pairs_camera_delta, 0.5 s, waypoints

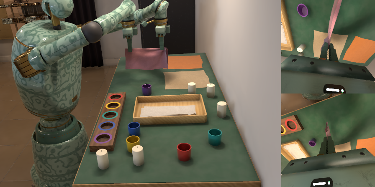R -55 -238 1560, 7 90 43, 10 -44 89, 2. L 112 -243 1538, 8 90 44, 12 -44 89, 6. Base. Camera 1467, -8 -90 -44

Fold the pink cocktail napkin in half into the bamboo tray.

R: position x=+0 y=+0 z=+0 grip=+1 | L: position x=+0 y=+0 z=+0 grip=-6 | base forward=+41 left=-64 turn_left=+0.7
